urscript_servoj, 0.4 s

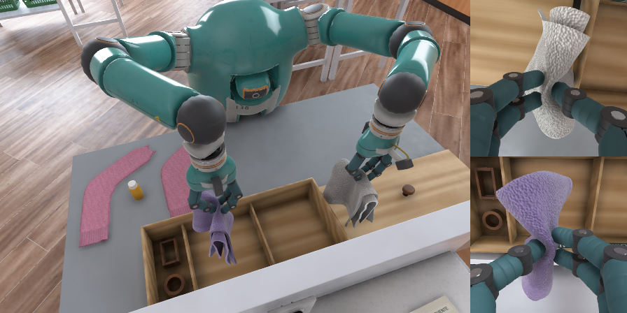R joints 135 62 -101 70 117 -92 -60, 593 -237 251, 0 -1 -100, -7 100 -1, 5, tips 0 -11 144, 12 11 146, -12 11 146. L joints 119 47 -74 70 -79 99 -37, 591 113 206, -1 -1 -100, 6 -100 1, 5, tips 0 10 145, 12 -12 147, -12 -12 147. Torso joints 411. Base. Camera 913 -267 767, -64 15 -75, 29 96 -5
servoj([2.3579, 1.0784, -1.7605, 1.2270, 2.0357, -1.6065, -1.0524]) # right
rq_move(245) # right
set_thumb([0.000, -0.011, 0.144]) # right
set_index([0.012, 0.011, 0.146]) # right
set_middle([-0.012, 0.011, 0.146]) # right
servoj([2.0778, 0.8248, -1.2829, 1.2170, -1.3870, 1.7236, -0.6404]) # left
rq_move(245) # left
set_thumb([0.000, 0.010, 0.145]) # left
set_index([0.012, -0.012, 0.147]) # left
set_middle([-0.012, -0.012, 0.147]) # left
set_torso([0.411])
set_base([0.000, 0.000, 0.0000])

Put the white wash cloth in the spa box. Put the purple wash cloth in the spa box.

servoj([2.3584, 1.0783, -1.7605, 1.2273, 2.0357, -1.6068, -1.0515]) # right
rq_move(255) # right
set_thumb([0.000, -0.004, 0.141]) # right
set_index([0.012, 0.005, 0.144]) # right
set_middle([-0.012, 0.004, 0.143]) # right
servoj([2.0627, 0.6679, -1.2986, 1.1588, -1.4192, 1.6598, -0.5602]) # left
rq_move(255) # left
set_thumb([0.000, -0.002, 0.140]) # left
set_index([0.012, -0.002, 0.143]) # left
set_middle([-0.012, -0.003, 0.144]) # left
set_base([0.000, 0.000, -0.0001])
